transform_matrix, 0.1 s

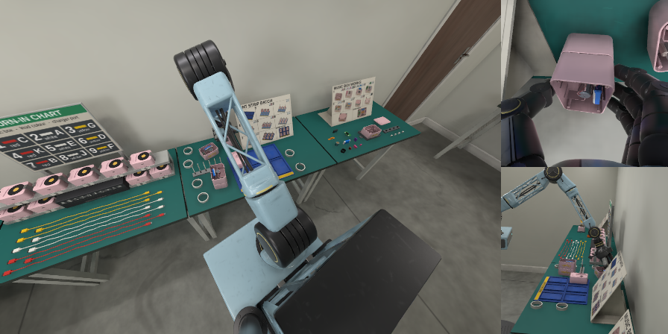R 839 -207 893, 40 -26 -88, 37 92 -11, 80, tips 0 -53 176, 30 50 179, 0 50 178, -30 50 178. Camera 1 161 1696, 50 -34 -80, -57 -82 0
matrix: -0.840 0.372 0.396 0.839 0.284 0.922 -0.264 -0.207 -0.463 -0.109 -0.880 0.893; gripper: 0.080; thumb: 0.000 -0.053 0.176; index: 0.030 0.050 0.179; middle: 0.000 0.050 0.178; ring: -0.030 0.050 0.178

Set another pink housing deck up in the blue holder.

matrix: -0.841 0.372 0.394 0.838 0.284 0.922 -0.264 -0.207 -0.461 -0.110 -0.880 0.892; gripper: 0.062; thumb: 0.000 -0.022 0.170; index: 0.030 0.037 0.176; middle: 0.000 0.036 0.176; ring: -0.030 0.036 0.176
